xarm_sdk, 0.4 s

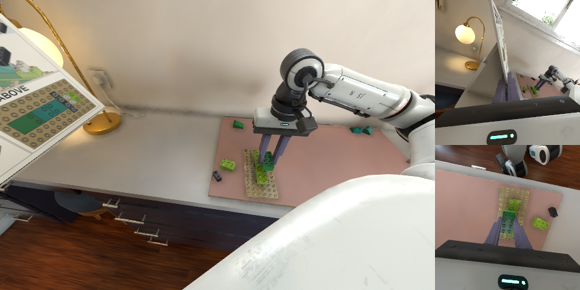R 314 -322 84, -1 0 -100, 59 81 -1, 30. L 317 329 385, 66 -72 -22, -56 -66 50, 3. Base. Camera 141 -41 440, 61 -36 -71, -50 -86 0
right.set_servo_cartesian([313.6, -321.6, 84.1, -179.7, -0.2, 143.8])
right.set_gripper_position(202)
left.set_servo_cartesian([317.1, 328.9, 384.8, 113.9, -56.6, 21.9])
left.set_gripper_position(18)
base.move(0.0, 0.0, 0.0)

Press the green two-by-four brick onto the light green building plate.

right.set_servo_cartesian([321.4, -312.1, 74.9, -179.9, -0.2, 144.0])
right.set_gripper_position(1)
left.set_servo_cartesian([316.7, 329.0, 386.1, 112.7, -56.9, 23.0])
left.set_gripper_position(1)
